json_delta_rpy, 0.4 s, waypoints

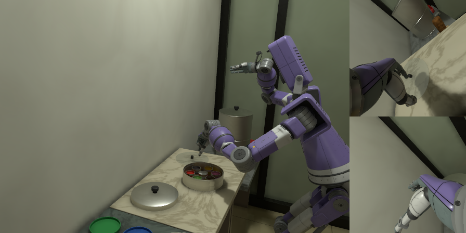R 500 -290 548, 95 24 -17, 23 -97 -12, 96, tips 15 -12 123, 21 106 124, 4 106 125, -13 107 122. L 577 44 92, 32 12 -94, -35 94 0, 36, tips 15 -11 124, 15 -82 126, 7 -43 74, -10 -40 66. Base. Camera 98 1574 744, 37 -89 -27, -92 -39 3

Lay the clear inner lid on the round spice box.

{"right": {"position": {"x": 0.0, "y": -0.1, "z": 0.0}, "rotation": {"roll": 0.0, "pitch": 0.0, "yaw": 0.1}}, "left": {"position": {"x": 70.0, "y": -74.3, "z": -29.6}, "rotation": {"roll": 0.8, "pitch": -1.7, "yaw": -1.4}, "thumb": {"thumb_x": 0.0, "thumb_y": -0.1, "thumb_z": 0.0}, "index": {"index_x": 0.2, "index_y": -0.5, "index_z": 0.0}, "middle": {"middle_x": 0.0, "middle_y": 0.3, "middle_z": -0.7}, "ring": {"ring_x": 0.0, "ring_y": -0.7, "ring_z": -0.5}}}
